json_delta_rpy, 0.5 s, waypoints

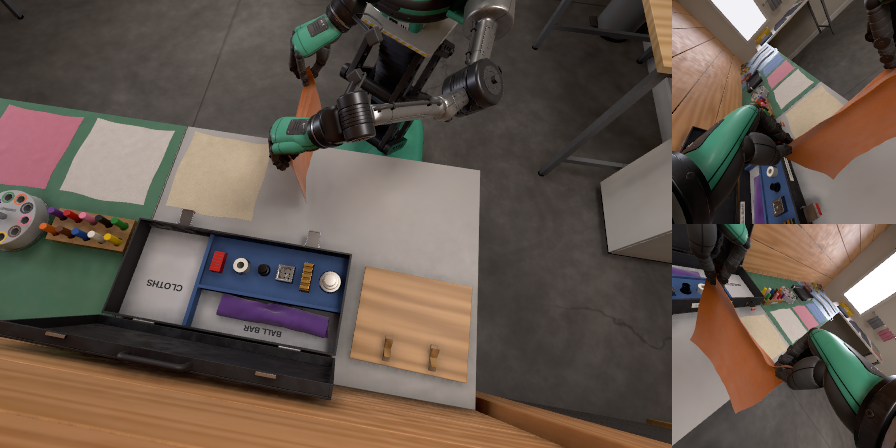R 474 19 1069, 13 -9 -99, 83 -54 16, 0, tips 16 43 124, 21 53 126, 3 50 125, -12 47 121, -28 49 109. L 647 117 1069, 7 -13 -99, -39 91 -15, 0, tips 13 -43 124, 22 -50 126, 4 -50 126, -13 -47 122, -28 -49 109. Base. Camera 899 424 1687, -28 -20 -94, -62 79 1

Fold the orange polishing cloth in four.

{"right": {"position": {"x": -0.3, "y": -0.3, "z": -0.3}, "rotation": {"roll": 0.0, "pitch": 0.2, "yaw": 0.1}, "thumb": {"thumb_x": 2.7, "thumb_y": 26.8, "thumb_z": -13.5}, "index": {"index_x": -1.5, "index_y": -18.3, "index_z": -8.4}, "middle": {"middle_x": 0.7, "middle_y": -6.5, "middle_z": -3.2}, "little": {"little_x": 0.2, "little_y": 0.9, "little_z": 0.0}}, "left": {"position": {"x": 0.0, "y": 0.5, "z": -0.5}, "rotation": {"roll": 0.1, "pitch": 0.0, "yaw": 0.2}, "thumb": {"thumb_x": 4.6, "thumb_y": -28.1, "thumb_z": -13.6}, "index": {"index_x": -2.9, "index_y": 18.0, "index_z": -8.1}, "middle": {"middle_x": 1.4, "middle_y": 10.6, "middle_z": -5.8}, "ring": {"ring_x": 0.0, "ring_y": -0.7, "ring_z": 0.0}, "little": {"little_x": 0.2, "little_y": -0.7, "little_z": 0.0}}, "base": {"forward": 0.2, "left": -0.1, "turn_left": 0.0}}
